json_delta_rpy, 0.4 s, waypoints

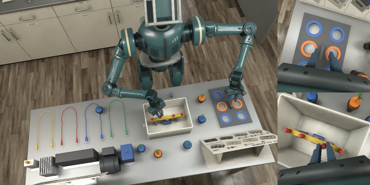R 446 -89 147, 31 20 -93, 54 -84 0, 16. L 408 420 97, 38 0 -92, 2 -100 1, 32. Base. Camera 980 -193 1617, -44 -1 -90, 15 99 -8

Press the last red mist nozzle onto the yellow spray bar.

{"right": {"position": {"x": 0.2, "y": -0.1, "z": -23.5}, "grip": 0.00}, "base": {"forward": -0.1, "left": 0.0, "turn_left": 0.0}}
